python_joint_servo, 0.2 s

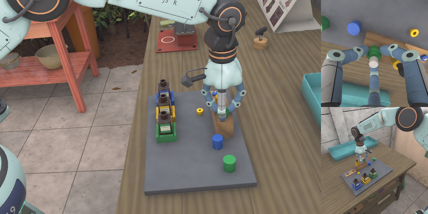R joints -29 43 65 -5 63 -64, 533 305 910, 0 0 -100, -9 100 0, 24, tips 0 -21 146, 17 10 146, -17 9 146. Torso joints 238. Camera 624 -333 1423, -30 74 -60, 95 28 -12
arm.servo_j([-0.509, 0.757, 1.138, -0.091, 1.101, -1.116])
arm.gripper.move(0.024)
arm.move_thumb(0.000, -0.021, 0.146)
arm.move_index(0.017, 0.010, 0.146)
arm.move_middle(-0.017, 0.009, 0.146)
torso.move(0.238)

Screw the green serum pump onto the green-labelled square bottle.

arm.gripper.move(0.009)
arm.move_thumb(0.000, -0.014, 0.144)
arm.move_index(0.009, 0.006, 0.142)
arm.move_middle(-0.007, 0.004, 0.142)
